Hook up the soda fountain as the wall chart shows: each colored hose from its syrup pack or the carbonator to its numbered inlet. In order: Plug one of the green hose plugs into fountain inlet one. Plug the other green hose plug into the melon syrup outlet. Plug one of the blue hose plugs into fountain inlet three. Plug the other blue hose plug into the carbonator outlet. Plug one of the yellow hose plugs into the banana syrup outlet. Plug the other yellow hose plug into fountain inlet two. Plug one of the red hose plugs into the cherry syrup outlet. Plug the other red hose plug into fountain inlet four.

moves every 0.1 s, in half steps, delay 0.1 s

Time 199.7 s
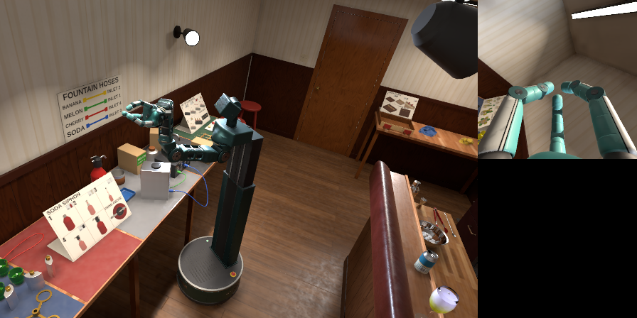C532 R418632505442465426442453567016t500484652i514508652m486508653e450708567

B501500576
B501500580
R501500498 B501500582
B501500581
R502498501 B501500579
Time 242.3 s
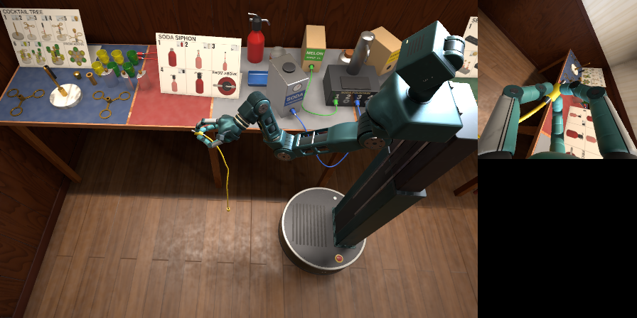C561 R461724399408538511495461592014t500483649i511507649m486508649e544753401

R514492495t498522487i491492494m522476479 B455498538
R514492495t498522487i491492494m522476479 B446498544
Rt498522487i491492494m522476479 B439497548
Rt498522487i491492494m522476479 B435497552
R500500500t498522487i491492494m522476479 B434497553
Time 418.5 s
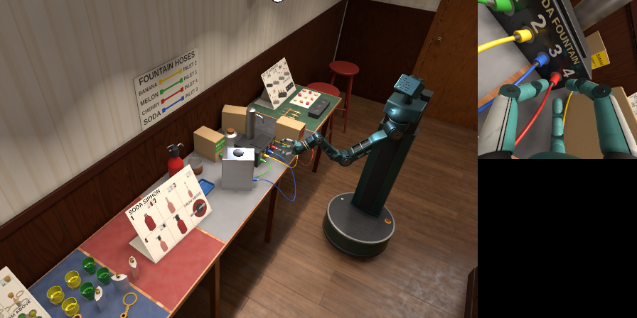C540 R583836693420536548531456584033t500475653i521512652m479512653e687847682

hold
hold
hold
hold
hold
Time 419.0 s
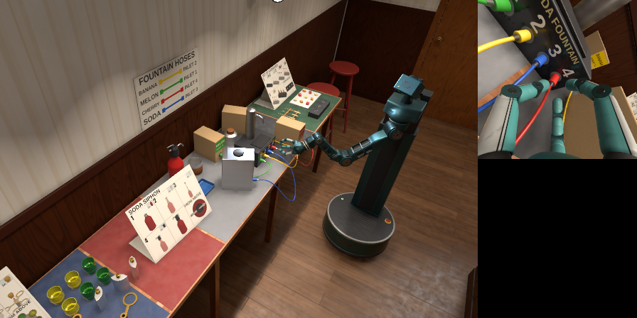C540 R583836693420536549531456584032t500476652i521512652m479512653e687847682

R511478496t500498500i501501500m499501500
R525456493501500503500t500493500i506503500m494503500
R540436493503500508500
R553428499506500511500
R558424501507500514500
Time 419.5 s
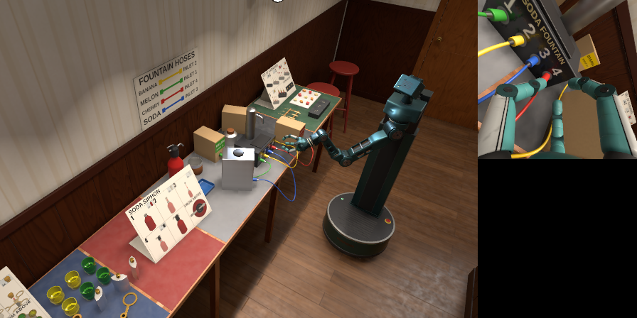C540 R589826692419532549533456584043t500470653i526515652m474515653e687847681

R561424500509500515500
R562424498511500516500
R557426499511502516500
R546438498510502513500
R536452498507502509500
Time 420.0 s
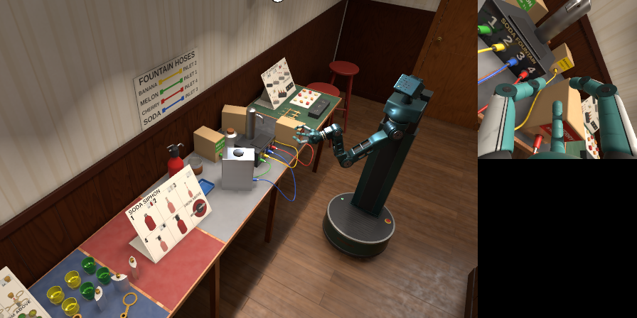C540 R604806692416517551539454580046t500469652i527516652m473515653e688848679

R520474500504502506500
hold
hold
hold
hold
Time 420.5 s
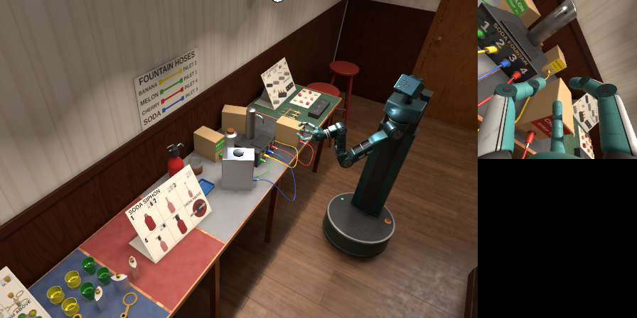C540 R608801692415513552541453578046t500469652i527516652m473515653e688847678

hold
hold
hold
hold
hold
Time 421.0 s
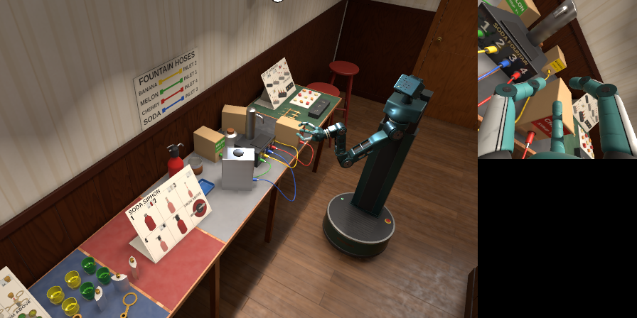C540 R608801692415513552541453578046t500469652i527516652m473515653e688847678

done
